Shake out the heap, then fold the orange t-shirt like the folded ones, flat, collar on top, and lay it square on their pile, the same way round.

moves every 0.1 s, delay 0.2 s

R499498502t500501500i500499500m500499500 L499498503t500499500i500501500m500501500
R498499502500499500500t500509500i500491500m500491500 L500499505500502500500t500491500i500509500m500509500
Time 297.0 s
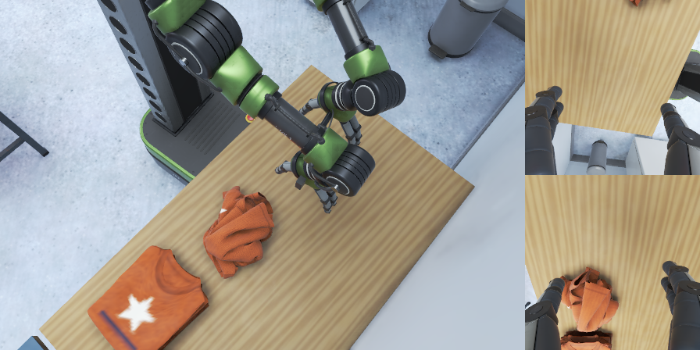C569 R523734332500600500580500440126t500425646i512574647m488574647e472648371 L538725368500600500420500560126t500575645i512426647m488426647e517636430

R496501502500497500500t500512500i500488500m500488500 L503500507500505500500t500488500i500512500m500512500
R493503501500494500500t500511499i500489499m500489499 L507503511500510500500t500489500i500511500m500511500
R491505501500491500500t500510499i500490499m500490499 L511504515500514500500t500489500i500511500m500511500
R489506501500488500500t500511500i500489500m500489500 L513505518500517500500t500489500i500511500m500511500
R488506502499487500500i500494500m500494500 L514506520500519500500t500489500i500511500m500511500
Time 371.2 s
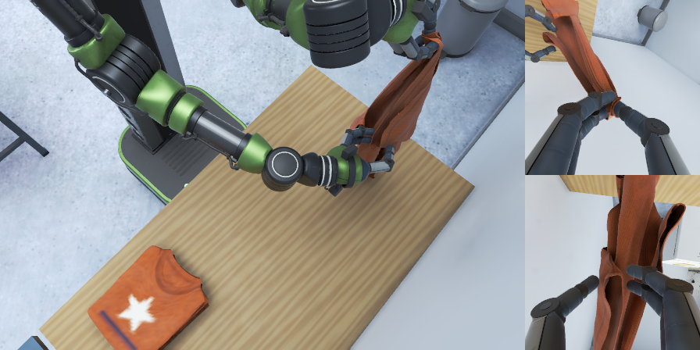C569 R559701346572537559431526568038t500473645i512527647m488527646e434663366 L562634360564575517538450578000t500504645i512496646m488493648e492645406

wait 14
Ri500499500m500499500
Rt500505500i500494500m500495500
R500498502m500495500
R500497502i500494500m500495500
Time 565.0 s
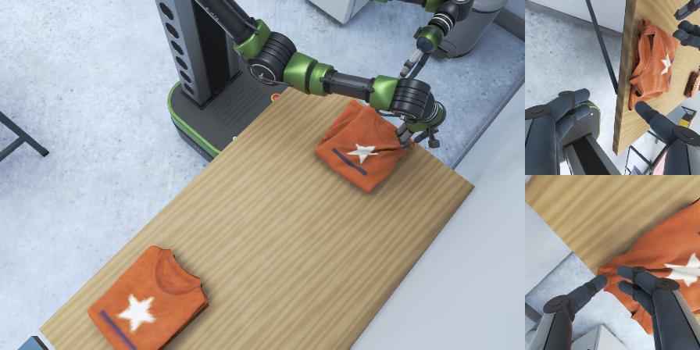C569 R599755373506600494403505478013t500484646i512515647m488514646e503717411 L601757425460576449447436445060t500539645i512462646m488462647e556735503

R494488495
hold
R497496499
hold
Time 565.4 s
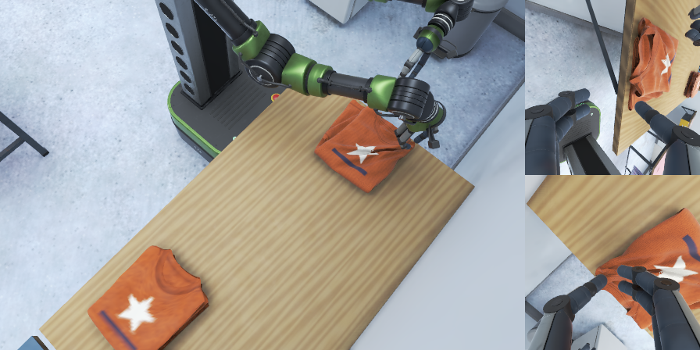C569 R597750371507600494403505478013t500484646i512515647m488514646e502717410 L601757425460577449447436445060t500539645i512462646m488462647e556735503

hold
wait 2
R494499506500501500500
R489499512500503500500
R481501521500504500500
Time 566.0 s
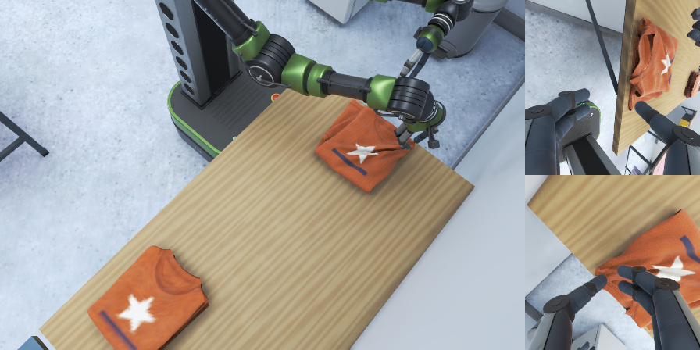C569 R597750371507600495403505478013t500484646i512515647m488514646e502717409 L601757425460577449447436445060t500539645i512462646m488462647e556735503

R475502527500505501500
R471503531501505501500
R470504532501505502500
R470506533502504502500
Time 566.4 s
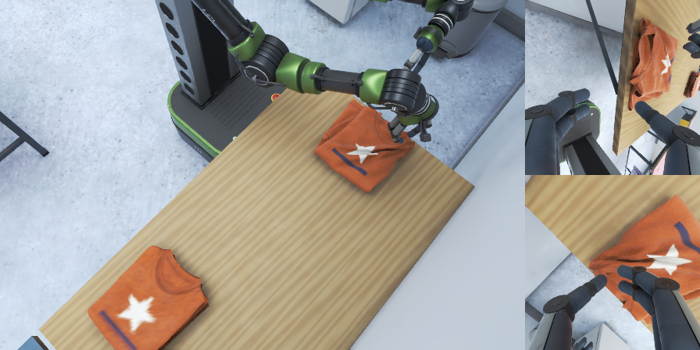C569 R592750376506600494402505481013t500484646i512515647m488514646e498723413 L601757425460576449447436445060t500539645i512462646m488462647e556735503

R470508533502503502500
R471512532503502503500
R473516530503501504500
R477517524503500504500
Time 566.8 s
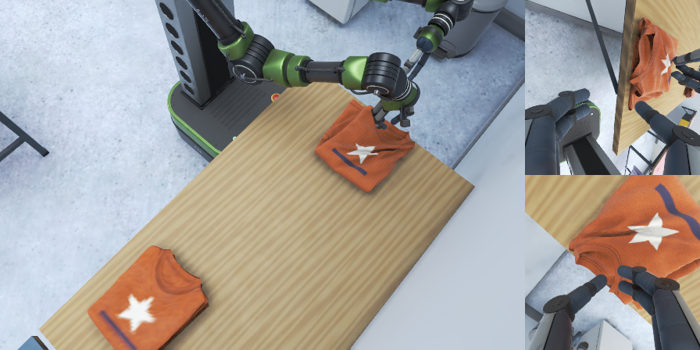C569 R582752387504600495401504486013t500484646i512515647m488514646e490731420 L601757425460576449447436445060t500539645i512462646m488462647e556735503

R482515518503500503500
R489511511
R495509506
R498510503
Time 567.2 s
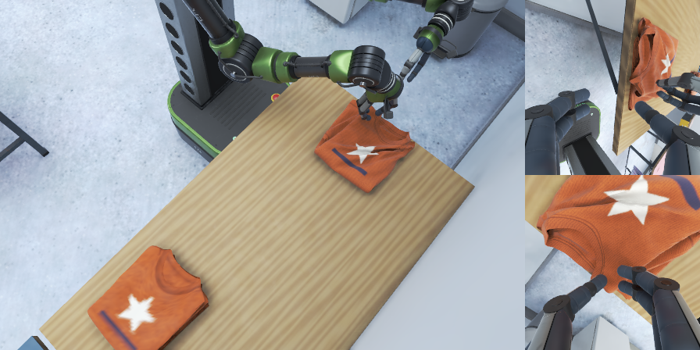C569 R575757396501600499401500487013t500484646i512515647m488514646e483735425 L601757425460576449447436445060t500539645i512462646m488462647e556735503

R498513501
R498514501
R498514501
R499512501
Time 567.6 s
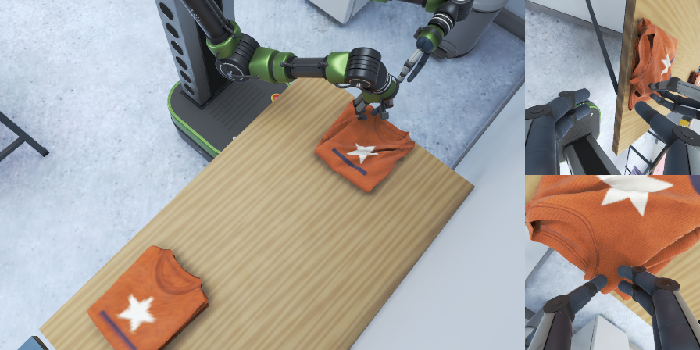C569 R573761397500600500401500487013t500484646i512515647m488514646e481736426 L601757425460577449447436445060t500539645i512462646m488462647e556735503

R499509501
R497505502
R496502504
R493501506
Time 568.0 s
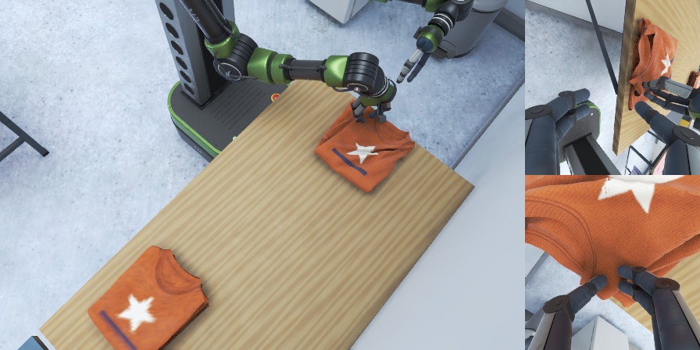C569 R573766398500600500401500487013t500484646i512515647m488514646e480737426 L601757425460577449447436445060t500539645i512462646m488462647e556735503

R492500508
R490499509
R490499510
R490499511
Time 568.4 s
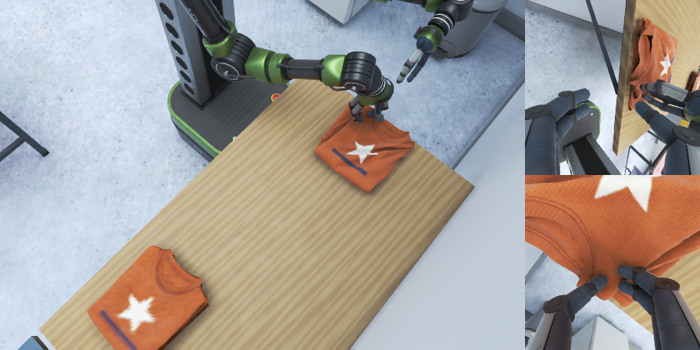C569 R572766399500600500401500487013t500484646i512515647m488514646e478738427 L601757425460576449447436445060t500539645i512462646m488462647e556735503

R491500511
R492499509
R493499507
R495493504
